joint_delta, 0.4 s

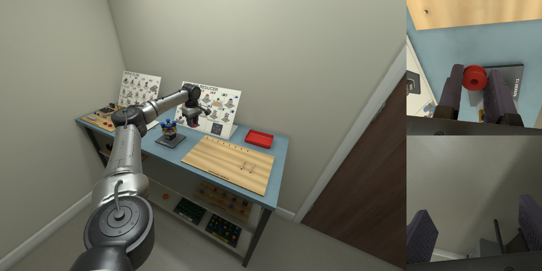R joints -8 112 26 114 -63 95 -148, 377 -427 292, 0 0 -100, 0 -100 0, 94. L joints 81 108 -78 68 91 -95 -91, 189 831 144, 1 0 -100, -78 -63 0, 26. Torso joints 292. Base. Head 84 35. Camera 169 88 579, 9 82 -57, 99 -10 0

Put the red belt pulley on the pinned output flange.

R500501500499501500500500 L498559510408494484479490 B500500500
